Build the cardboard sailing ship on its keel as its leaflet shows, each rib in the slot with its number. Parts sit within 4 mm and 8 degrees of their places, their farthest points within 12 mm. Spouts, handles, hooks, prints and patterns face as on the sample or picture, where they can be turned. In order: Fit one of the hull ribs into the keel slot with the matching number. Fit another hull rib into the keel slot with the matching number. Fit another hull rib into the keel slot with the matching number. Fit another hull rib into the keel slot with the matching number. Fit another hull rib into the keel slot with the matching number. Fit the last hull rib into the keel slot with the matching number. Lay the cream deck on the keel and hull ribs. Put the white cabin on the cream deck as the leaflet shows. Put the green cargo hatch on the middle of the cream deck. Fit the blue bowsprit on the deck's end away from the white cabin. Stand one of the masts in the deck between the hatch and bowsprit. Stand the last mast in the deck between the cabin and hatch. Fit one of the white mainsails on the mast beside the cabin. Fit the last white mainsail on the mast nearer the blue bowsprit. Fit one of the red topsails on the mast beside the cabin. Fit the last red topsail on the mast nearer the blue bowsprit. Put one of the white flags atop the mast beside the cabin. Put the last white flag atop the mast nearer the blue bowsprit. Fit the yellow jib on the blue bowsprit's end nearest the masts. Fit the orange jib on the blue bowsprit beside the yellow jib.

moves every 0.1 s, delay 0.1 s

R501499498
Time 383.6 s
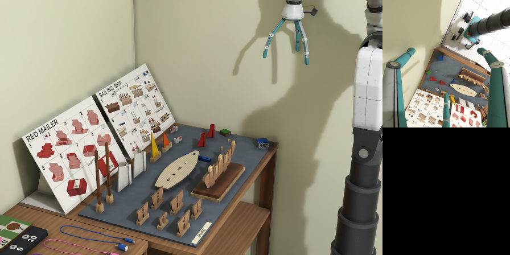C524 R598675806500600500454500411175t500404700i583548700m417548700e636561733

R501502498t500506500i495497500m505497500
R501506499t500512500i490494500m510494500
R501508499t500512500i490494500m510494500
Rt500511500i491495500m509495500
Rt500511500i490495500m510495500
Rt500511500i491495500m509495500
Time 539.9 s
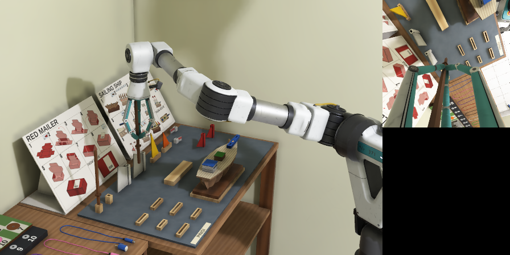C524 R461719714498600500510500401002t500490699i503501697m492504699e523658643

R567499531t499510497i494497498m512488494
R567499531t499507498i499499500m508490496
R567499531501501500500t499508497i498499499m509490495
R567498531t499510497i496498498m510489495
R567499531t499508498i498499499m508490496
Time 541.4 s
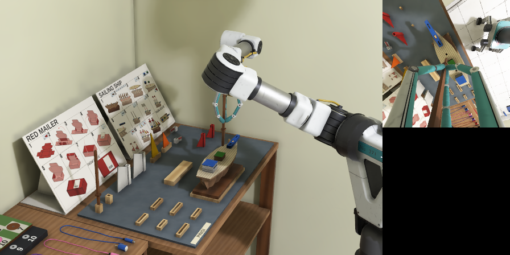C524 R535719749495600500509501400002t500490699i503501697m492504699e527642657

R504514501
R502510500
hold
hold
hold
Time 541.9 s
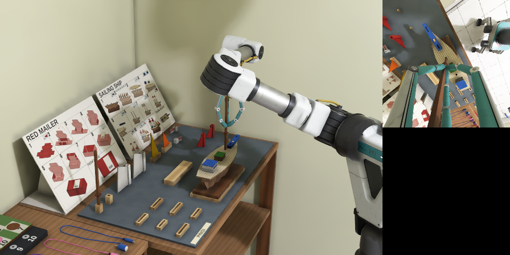C524 R537724750496600501509501400002t500490699i503501697m492504699e526644658

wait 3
R500498500
hold
hold
R502499499500500501500
R502499499
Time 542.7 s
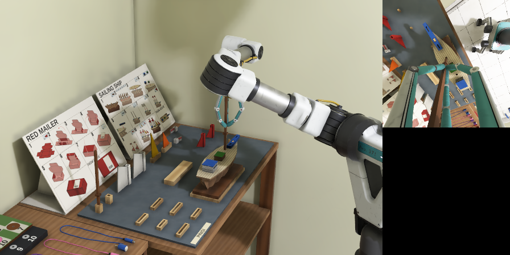C524 R536724750496600501509501400002t500490699i503501697m492504699e526644658

hold
hold
R501502498502499500500
R501505497503499500500
R501507497503500500500
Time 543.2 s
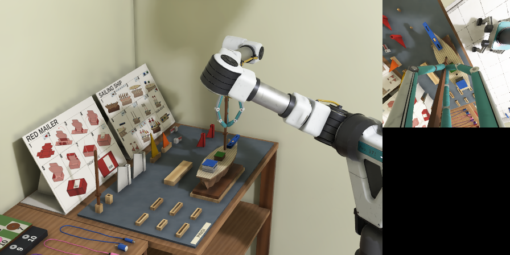C524 R536724750495600501509502400002t500490699i503501697m492504699e526644658

R501506498
R502506499
R502505500
R502505500
R502506500
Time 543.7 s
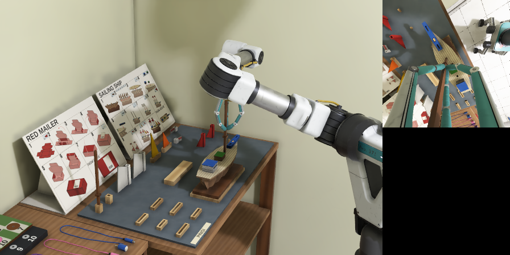C524 R536727750496600504509504400002t500490699i503501697m492504699e525646655

R502508499
R502511499
R501515499
R502519500
R501520500t499510496i496497498m510489494
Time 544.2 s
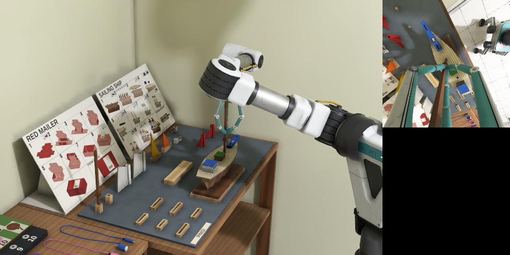C524 R536731750495600504509505400002t500490699i503501697m492504699e525647656

R502517500t499511496i494497498m512488494
R501511500i494497498m512487494
R502507500t499510497i495497498m511487495
Rt499510497
Rt499510497i496498498
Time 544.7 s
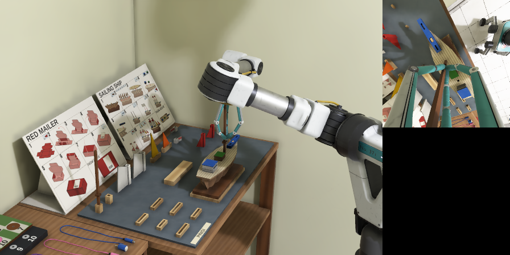C524 R536736750495600504509505400000t500491698i502500696m493504698e524649657

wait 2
R501500499
R501498499t499507498i497499499m508490496
Rt500503499i499500500m503497499
Rt500499500i501500500m499500500
Rt500499500i501501500m499501500
Rt500498500i502501500m498501500
Rt500498500i502501500m498501500
Rt500496500i504502500m497501500
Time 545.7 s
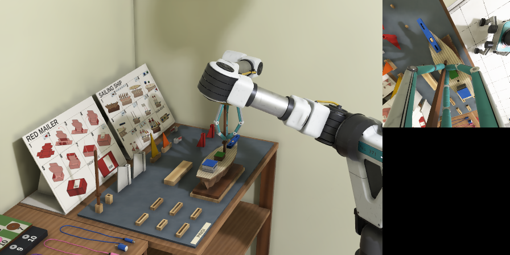C524 R536736750496600504509504400005t500488699i504501697m491506699e524649657

Ri504503500m497502500
R502498500i507504501m497502500
Ri506504502m497501500
R502497500t500499500i505503502
R502488500t500499501i503502502
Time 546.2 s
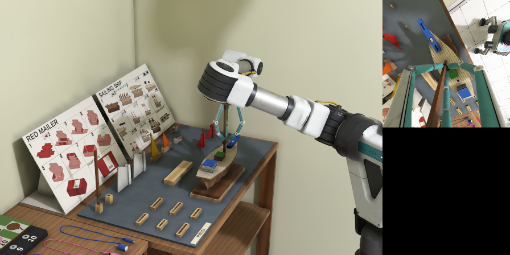C524 R536736750496600504509504400017t500484699i512506698m486508699e524649657

R502476500t500496501i505503501m497502501
R501456500t500494500i506504500m495503500
R501441499t500495500i505503500
R502430499
R502426499
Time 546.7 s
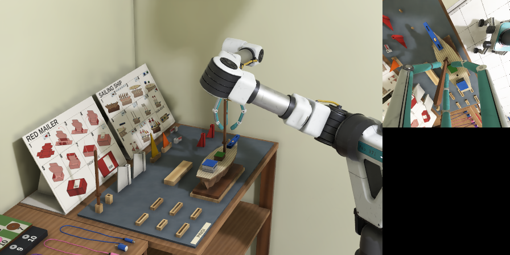C524 R536722750495600504509505400031t500478699i519511699m481511699e526645655

R503426499
R502431499
R502446498
R501464494
R497481479
